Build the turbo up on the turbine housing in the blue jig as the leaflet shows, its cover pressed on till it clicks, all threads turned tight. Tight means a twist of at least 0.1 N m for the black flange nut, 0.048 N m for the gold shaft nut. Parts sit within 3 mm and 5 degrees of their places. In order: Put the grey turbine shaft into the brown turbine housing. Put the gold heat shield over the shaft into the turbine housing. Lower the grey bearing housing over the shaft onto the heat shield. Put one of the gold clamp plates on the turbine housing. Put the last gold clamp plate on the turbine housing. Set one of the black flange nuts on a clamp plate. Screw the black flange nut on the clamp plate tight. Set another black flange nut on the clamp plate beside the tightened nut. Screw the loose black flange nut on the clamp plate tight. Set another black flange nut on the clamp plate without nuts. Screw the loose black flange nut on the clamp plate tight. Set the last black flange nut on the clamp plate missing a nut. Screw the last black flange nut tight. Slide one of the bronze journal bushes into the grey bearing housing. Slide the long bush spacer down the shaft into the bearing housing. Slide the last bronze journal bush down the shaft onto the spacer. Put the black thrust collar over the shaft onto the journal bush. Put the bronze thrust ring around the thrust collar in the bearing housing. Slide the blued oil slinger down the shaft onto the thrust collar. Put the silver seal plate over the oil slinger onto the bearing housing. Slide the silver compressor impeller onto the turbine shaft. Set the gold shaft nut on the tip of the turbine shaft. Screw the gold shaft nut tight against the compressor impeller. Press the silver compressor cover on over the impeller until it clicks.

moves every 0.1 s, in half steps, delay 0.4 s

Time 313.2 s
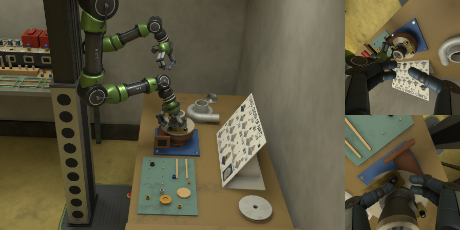C532 R510765648493600504412492547028t500476630i512521630m488521631e428697605 L506715703513580442560540569021t500519629i512482631m488481630e408693722

R486500485t500506498
R510498485t500506498
R541498497
R549498523t500499500
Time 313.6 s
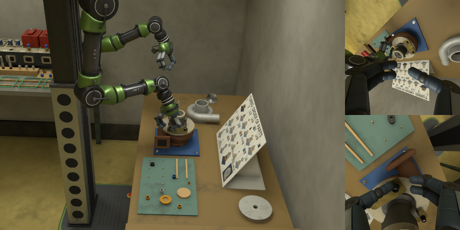C532 R508765643493600504412492547029t500475631i512521630m488521631e425697603 L506714702513581442560540569021t500519629i512482631m488481630e407693722

R527500549t500497501
R494500552
R473500530
R474498502
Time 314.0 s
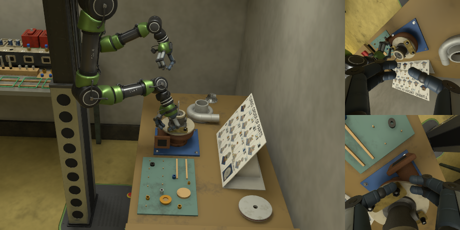C532 R508765642493600504412492548023t500481629i512521630m488521631e424696603 L506714703513580442560540569021t500519629i512482631m488481630e408693722

R486498485
R498500480
R498500474
R491500473
